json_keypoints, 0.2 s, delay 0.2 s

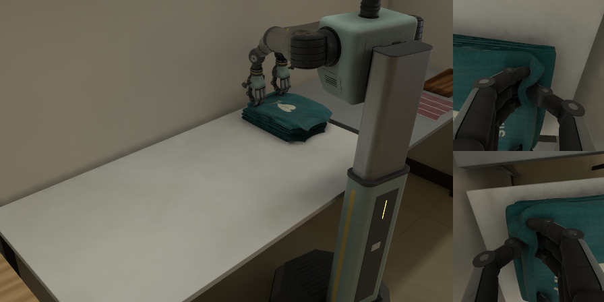R 700 -167 93, 1 -1 -100, -98 -20 -1, 3, tips 0 -7 142, 23 6 144, 0 14 147, -23 7 145. L 661 9 87, -1 -1 -100, 98 20 -1, 4, tips 0 7 142, 23 -7 145, 0 -14 147, -23 -8 145. Base. Camera -1066 1262 1064, 73 -46 -51, -52 -85 2
{"right": {"points": [699.0, -165.0, 212.8, 711.7, -164.3, 92.9, 688.7, -169.0, 92.7], "thumb": [0.0, -6.9, 142.4], "index": [23.0, 6.1, 144.4], "middle": [0.0, 14.2, 147.3], "ring": [-23.0, 7.1, 144.9]}, "left": {"points": [662.3, 9.8, 207.3, 672.7, 11.2, 87.2, 649.6, 6.5, 87.5], "thumb": [0.0, 7.4, 142.3], "index": [23.0, -6.7, 144.8], "middle": [0.0, -13.8, 147.5], "ring": [-23.0, -7.7, 145.3]}, "base": [0.0, 0.0, 0.000]}

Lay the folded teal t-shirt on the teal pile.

{"right": {"points": [700.8, -164.1, 210.0, 714.8, -163.4, 90.4, 695.3, -167.5, 89.7], "thumb": [0.0, 5.1, 136.3], "index": [23.0, 1.7, 142.6], "middle": [0.0, 2.2, 142.9], "ring": [-23.0, 2.0, 142.7]}, "left": {"points": [665.2, 10.4, 204.7, 676.9, 12.0, 84.8, 657.3, 8.1, 84.6], "thumb": [0.0, -3.7, 136.7], "index": [23.0, -1.7, 142.8], "middle": [0.0, -1.8, 143.1], "ring": [-23.0, -2.9, 142.8]}, "base": [0.1, 0.0, 0.000]}
